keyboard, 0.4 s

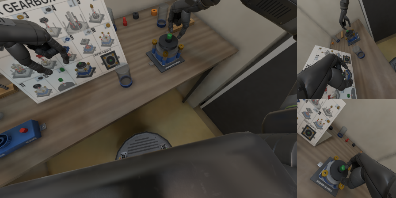R 116 297 427, 0 100 0, -60 0 80, 17, tips 15 24 125, 16 69 126, 6 43 74, -10 40 66, -22 39 60. L -251 253 213, 0 100 1, -67 1 -74, 21, tips 15 -21 125, 15 -72 126, 6 -43 74, -10 -40 66, -21 -39 60. Base. Head -12 59. Camera 450, 2 91 41, 100 -3 0

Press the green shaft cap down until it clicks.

R> f6 x1
